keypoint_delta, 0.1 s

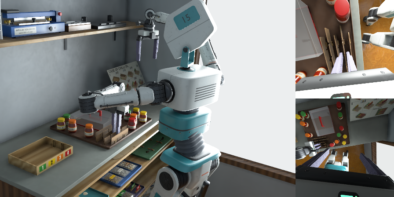R 24 401 1896, 0 100 0, 72 0 69, 128. L -122 779 1634, 0 100 0, 87 0 -49, 16. Base. Camera 1679, 3 33 94, 100 -8 0

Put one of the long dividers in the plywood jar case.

R500500500 L501511500500499500500499500
